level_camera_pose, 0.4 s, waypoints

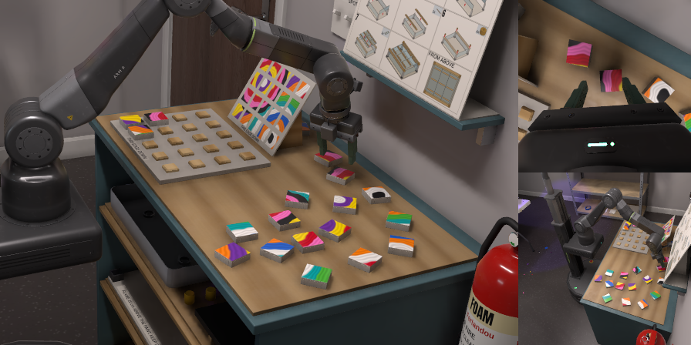R 246 834 1779, 17 94 29, 85 0 -52, 64. Base. Camera 905, 3 45 89, 100 -7 0
R561708695517594529585500448064 B500500500

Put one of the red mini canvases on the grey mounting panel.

R565709693518594529584500446064
